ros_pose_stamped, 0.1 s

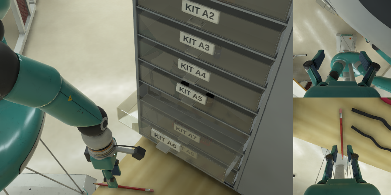R 456 -136 51, 14 -2 -99, -11 -99 0, 28. L 491 124 478, 0 0 -100, 0 -100 0, 96. Camera 572 -626 857, -3 70 -71, 100 3 -1
right_pose: {position: {x: 0.4559, y: -0.1362, z: 0.0512}, orientation: {x: 0.996, y: -0.057, z: 0.068, w: 0.006}}
right_gripper: {position: 0.0279}
left_pose: {position: {x: 0.4907, y: 0.1239, z: 0.4785}, orientation: {x: 1.000, y: 0.000, z: 0.000, w: 0.002}}
left_gripper: {position: 0.0960}

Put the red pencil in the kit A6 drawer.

right_pose: {position: {x: 0.4573, y: -0.1362, z: 0.0448}, orientation: {x: 0.996, y: -0.057, z: 0.068, w: 0.006}}
left_pose: {position: {x: 0.4908, y: 0.1239, z: 0.4785}, orientation: {x: 1.000, y: 0.000, z: 0.000, w: 0.002}}
